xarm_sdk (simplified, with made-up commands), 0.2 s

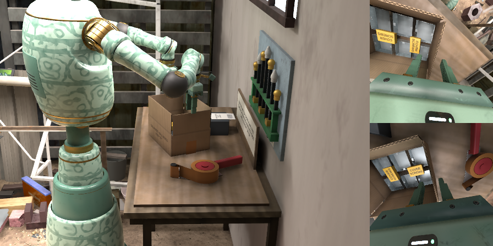R 392 -286 1017, 0 1 -100, -13 -99 -1, 36. L 425 -37 1016, 0 0 -100, 13 99 0, 47. Base. Camera -629 -1765 1693, 51 77 -38, 84 -55 2
right.set_servo_cartesian([391.6, -286.3, 1017.4, -179.7, -0.1, -7.7])
right.set_gripper_position(276)
left.set_servo_cartesian([424.8, -36.8, 1016.5, 179.8, -0.2, 172.3])
left.set_gripper_position(367)
base.move(0.0, 0.0, 0.0)

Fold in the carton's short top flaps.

right.set_servo_cartesian([396.5, -279.3, 995.9, -179.7, -0.4, -7.8])
left.set_servo_cartesian([427.8, -48.6, 990.0, 180.2, -0.1, 172.3])
base.move(0.1, 0.0, 0.0)
